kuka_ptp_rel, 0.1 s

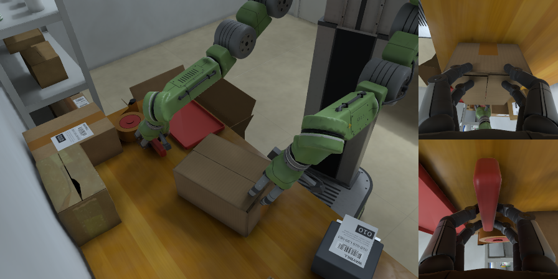R joints 9 27 26 29 1 -105 44, 568 -406 781, -15 -51 -85, 96 -28 0, 15, tips 18 -16 146, 18 15 146, -18 15 146, -18 -16 146. L joints -5 16 34 55 69 -125 -124, 589 49 873, 2 -43 -90, 100 4 1, 55, tips 18 35 146, 18 -36 147, -18 -35 147, -18 35 147. Torso joints 710. Base. Camera 1056 298 1536, -54 -49 -69, -62 78 -7

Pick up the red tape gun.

R: PTP_REL {A1 -0.02, A2 -0.65, A3 1.07, A4 0.42, A5 0.50, A6 -1.00, A7 0.05}
R: GRIP(0.4)
L: GRIP(55.0)
L: SET_middle({middle_x 0.0, middle_y -1.0, middle_z 0.6})
